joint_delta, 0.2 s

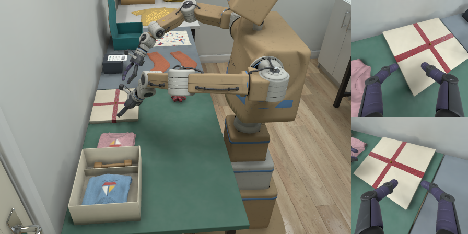R joints 95 45 -121 71 -19 19 -165, 597 -298 879, 50 48 -72, 50 -84 -22, 51, tips 0 -34 146, 0 34 146. L joints 92 -4 -117 61 -30 -11 -131, 587 -44 869, 55 -40 -73, -39 -90 19, 51, tips 0 34 146, 0 -33 147. Torso joints 471. Base. Camera 346 1116 1694, 0 -80 -60, -100 1 -1

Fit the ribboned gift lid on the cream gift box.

R459468506435526524497501t500500500i500500500 L473482486446522518481499t500500500i500500500 B500500500
